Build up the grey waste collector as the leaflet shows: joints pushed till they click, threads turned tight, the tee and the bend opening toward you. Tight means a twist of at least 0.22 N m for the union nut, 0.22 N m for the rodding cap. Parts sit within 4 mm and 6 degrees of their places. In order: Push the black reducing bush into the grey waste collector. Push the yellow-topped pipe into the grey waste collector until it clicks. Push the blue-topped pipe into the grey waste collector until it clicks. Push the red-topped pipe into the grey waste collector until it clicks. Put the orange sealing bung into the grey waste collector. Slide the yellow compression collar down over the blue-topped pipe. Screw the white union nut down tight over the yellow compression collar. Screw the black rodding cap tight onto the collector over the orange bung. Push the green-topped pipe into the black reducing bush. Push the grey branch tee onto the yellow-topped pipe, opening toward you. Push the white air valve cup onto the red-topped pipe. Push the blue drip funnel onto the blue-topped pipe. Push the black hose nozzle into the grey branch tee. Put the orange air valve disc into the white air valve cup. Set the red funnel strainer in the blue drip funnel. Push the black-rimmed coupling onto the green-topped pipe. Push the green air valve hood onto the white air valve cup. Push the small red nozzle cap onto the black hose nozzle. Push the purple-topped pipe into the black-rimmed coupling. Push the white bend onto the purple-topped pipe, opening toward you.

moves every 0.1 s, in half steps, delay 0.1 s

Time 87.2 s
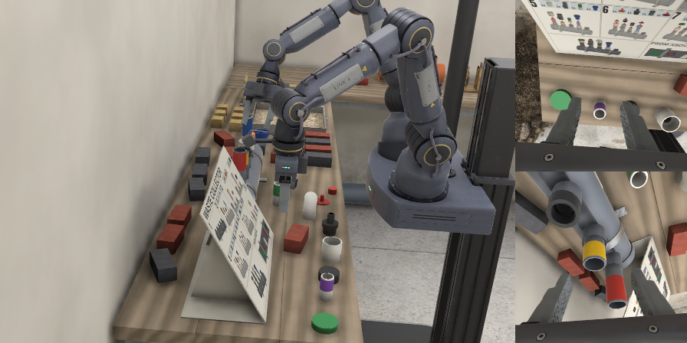C523 R506653699482588456592500461065e582559743 L522655572500600500507500600043e586559600

R551538409511426496500
R547536416511428499500
R544536419510426501500
R542532422510426504500
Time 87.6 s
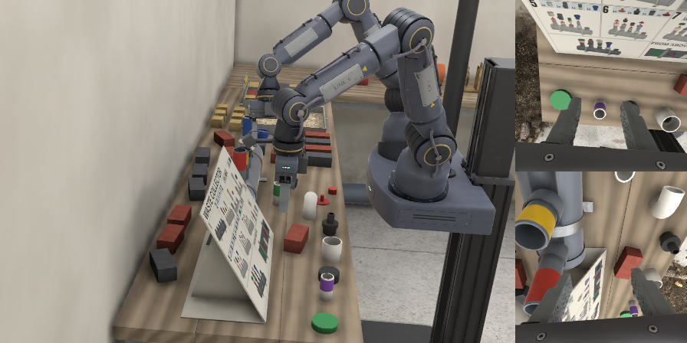C523 R516661680507592461599499515065e573564734 L522655572500600500507500600043e586559600

R539532425510426504500
R541532427510424506500
R537532431509428508500
R537530428508428509500
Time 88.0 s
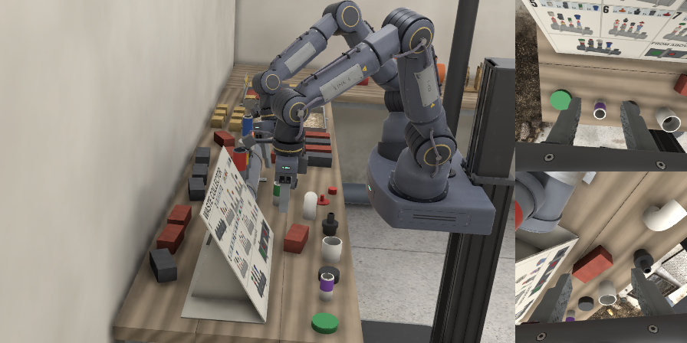C523 R524669664521595476576499565065e565571721 L522655572500600500507500600043e586559600

R535532427506426508500
R534532428505426510500e487542433
R534532428504426511500e493542432
R534532426502426513500
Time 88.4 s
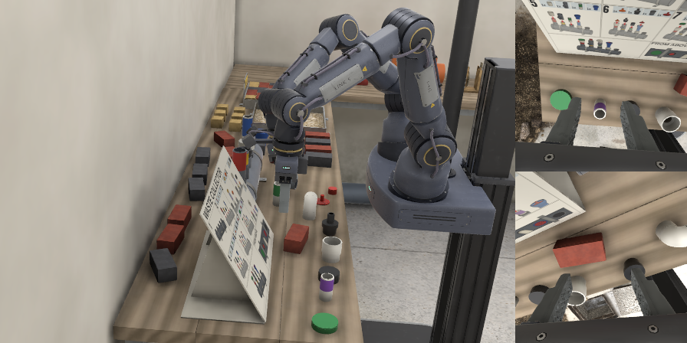C523 R531676648523597493531499595065e562579706 L522656572500600500507500600043e586559600

R533532423499426513500
R534534418498426511500
R534534416497426513500
R535536411495428512500
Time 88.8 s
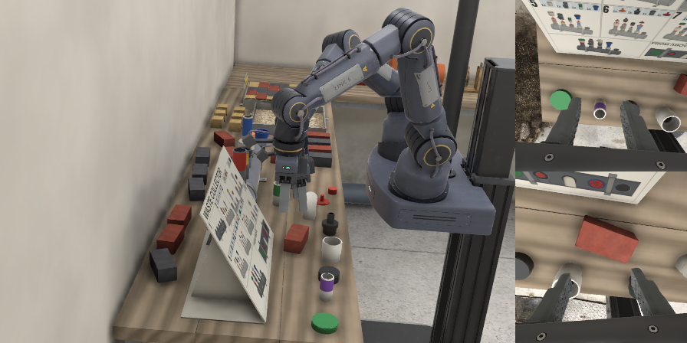C523 R538683631515599504477500597065e564588691 L522655572500600500507500600043e586559600

R538538405494428510500
R539540398491428511500
R542540395491432511500
R537536410493446508500
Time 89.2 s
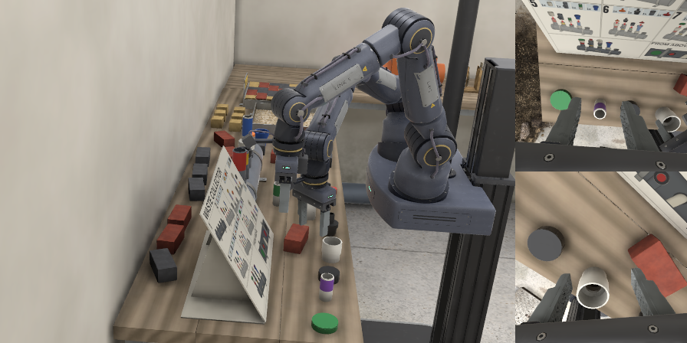C523 R546692610505600504430500572065e569599676 L522655572500600500507500600043e586559600

R530528430493462505500
R520518453495476503500
R515510471496486502500
R513508477497490500500
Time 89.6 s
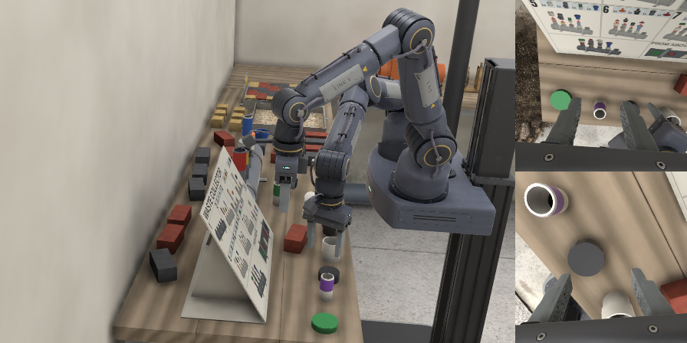C523 R552697596501600502414500551065e575611666 L522655572500600500507500600043e586559600

R511508478497490500500
R506504487
R503500497
hold
